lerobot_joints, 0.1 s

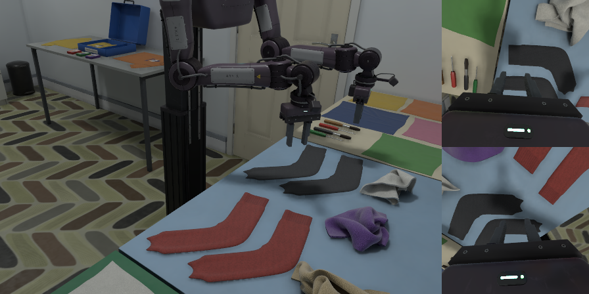R joints 4 1 -24 96 17 -99 44, 445 -95 957, 0 0 -100, -60 -80 0, 40. L joints 14 1 -4 83 13 -97 2, 525 217 959, -1 0 -100, 20 -98 0, 40. Torso joints 931. Base. Camera 855 -1029 1425, -54 72 -45, 79 61 2
{"right_j1.pos": 3.6, "right_j2.pos": 1.0, "right_j3.pos": -24.0, "right_j4.pos": 95.6, "right_j5.pos": 17.2, "right_j6.pos": -98.6, "right_j7.pos": 43.6, "right_grip.pos": 36, "left_j1.pos": 14.4, "left_j2.pos": 0.5, "left_j3.pos": -4.4, "left_j4.pos": 82.6, "left_j5.pos": 13.4, "left_j6.pos": -97.2, "left_j7.pos": 2.2, "left_grip.pos": 36, "t1.pos": 930.6, "forward.pos": 0.0, "left.pos": 0.0, "turn_left.pos": 0.0}

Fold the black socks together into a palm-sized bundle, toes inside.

{"right_j1.pos": 5.0, "right_j2.pos": 0.9, "right_j3.pos": -25.5, "right_j4.pos": 95.1, "right_j5.pos": 19.3, "right_j6.pos": -99.5, "right_j7.pos": 47.4, "right_grip.pos": 36, "left_j1.pos": 16.7, "left_j2.pos": 0.5, "left_j3.pos": -5.2, "left_j4.pos": 80.1, "left_j5.pos": 14.0, "left_j6.pos": -97.0, "left_j7.pos": 3.6, "left_grip.pos": 36, "t1.pos": 930.5, "forward.pos": 0.0, "left.pos": -0.1, "turn_left.pos": 0.0}
